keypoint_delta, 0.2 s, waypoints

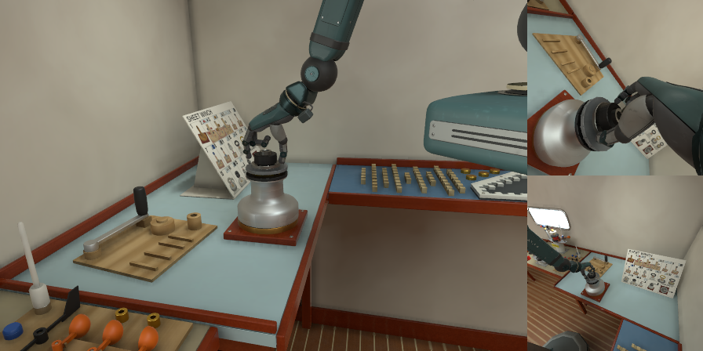R -5 215 841, -3 97 25, -95 -11 28, 46, tips 15 5 124, 15 88 125, 6 44 74. Base. Camera 408, -1 30 95, 100 4 0

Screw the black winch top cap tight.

R504509478491482563494483532t500499500i500500500m500500500 B500500500
